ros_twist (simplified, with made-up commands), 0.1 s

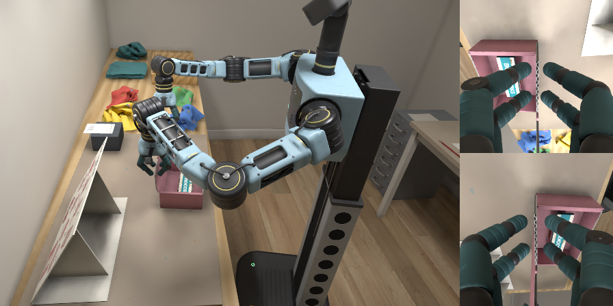R 554 -105 1002, -6 16 -98, -98 -18 3, 18, tips 19 -17 131, 19 17 130, -19 16 130, -19 -16 130. L 523 152 1002, -1 -17 -98, 100 9 -3, 11, tips 18 14 130, 19 -13 129, -19 -13 129, -19 13 129. Base. Camera 283 997 1669, 2 -82 -57, -99 -8 8

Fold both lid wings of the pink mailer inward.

right_twist: {linear: {x: 0.000, y: 0.000, z: 0.000}, angular: {x: 0.00, y: 0.00, z: 0.00}}
right_gripper: {position: 0.013}
right_thumb: {thumb_x: 0.000, thumb_y: 0.000, thumb_z: 0.000}
right_index: {index_x: 0.000, index_y: 0.000, index_z: 0.000}
right_middle: {middle_x: 0.000, middle_y: 0.000, middle_z: 0.000}
right_ring: {ring_x: 0.000, ring_y: 0.000, ring_z: 0.000}
left_twist: {linear: {x: 0.000, y: 0.000, z: 0.000}, angular: {x: 0.00, y: 0.00, z: 0.00}}
left_gripper: {position: 0.002}
left_thumb: {thumb_x: 0.000, thumb_y: 0.000, thumb_z: 0.000}
left_index: {index_x: 0.000, index_y: 0.011, index_z: 0.001}
left_middle: {middle_x: 0.000, middle_y: 0.000, middle_z: 0.000}
left_ring: {ring_x: 0.000, ring_y: 0.000, ring_z: 0.000}
cmd_vel: {linear: {x: 0.000, y: 0.000}, angular: {z: 0.00}}
